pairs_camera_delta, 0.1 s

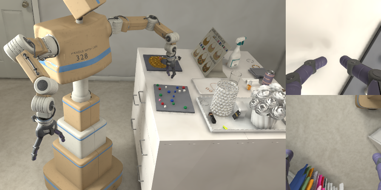R -404 229 1190, -9 82 56, 62 -40 68, 126, tips 0 -74 146, 0 74 147. L 206 -145 2049, 6 77 64, 51 53 -68, 20, tips 0 19 146, 0 -18 147. Base. Camera 1071, 9 -82 -56

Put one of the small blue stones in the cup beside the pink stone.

R: position x=+0 y=+0 z=+0 rotation rx=+0.0 ry=+0.0 rz=-0.1 | L: position x=+8 y=+28 z=-40 rotation rx=-2.3 ry=+6.1 rz=+7.7 index index_x=+0 index_y=+0 index_z=+0 | base forward=+0 left=+0 turn_left=+0.0
